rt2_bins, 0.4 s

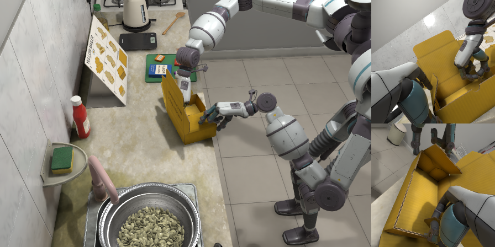R 755 -122 931, 29 -10 -95, 8 99 -8, 0, tips 24 46 133, 28 65 135, 8 56 79. L 623 39 984, 58 -1 -82, -81 -15 -57, 54, tips 17 -5 154, 21 -105 156, 9 -54 86. Base. Camera 842 1146 2112, -7 -70 -71, -100 9 1

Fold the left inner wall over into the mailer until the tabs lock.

0 128 128 128 128 128 128 255 128 128 128 128 128 128 128 128 128 131 126 128 133 135 119 172 128 123 128 128 133 127 128 128 130 128 128 128
